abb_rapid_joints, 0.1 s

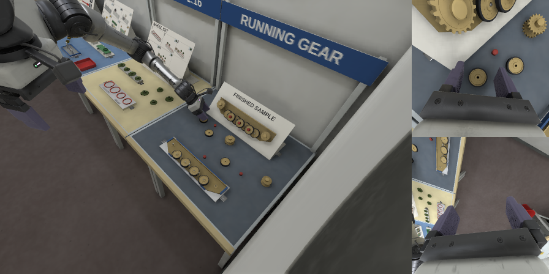R joints 109 11 -84 86 -72 97 46, 496 37 537, 2 6 -100, 51 -86 -5, 94. L joints -28 46 12 100 16 -47 -128, 346 608 54, 51 40 -76, 61 -79 0, 61. Torso joints 460. Base. Camera 894 21 799, -44 48 -76, 70 71 5
T_ROB_R: MoveAbsJ [108.8,11.3,-84.3,85.7,-72.1,96.7,46.4], vmax, fine, tool0;
T_ROB_R: g_MoveTo 94.0;
T_ROB_L: MoveAbsJ [-28.3,46.0,12.3,99.6,16.2,-47.4,-128.5], vmax, fine, tool0;
T_ROB_L: g_MoveTo 61.5;
Set_torso [459.8];
Set_base [0.0,0.0,0.0];

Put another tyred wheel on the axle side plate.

T_ROB_L: MoveAbsJ [-27.5,45.3,11.3,98.4,15.3,-46.5,-128.4], vmax, fine, tool0;
Set_base [-0.1,0.0,0.0];
